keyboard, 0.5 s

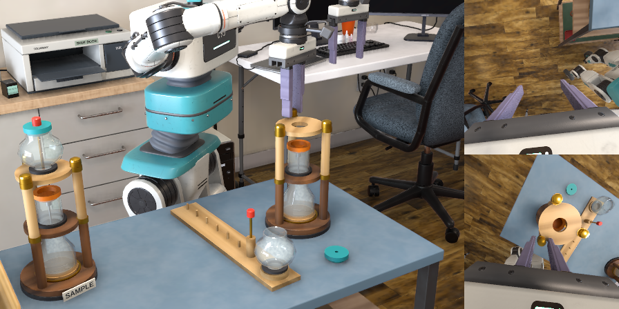R 133 505 1482, 0 100 0, -63 0 -78, 32. L 352 521 2034, 0 100 1, -85 0 -53, 100. Base. Camera 779, -1 39 92, 100 2 0

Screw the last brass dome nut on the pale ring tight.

R> q56
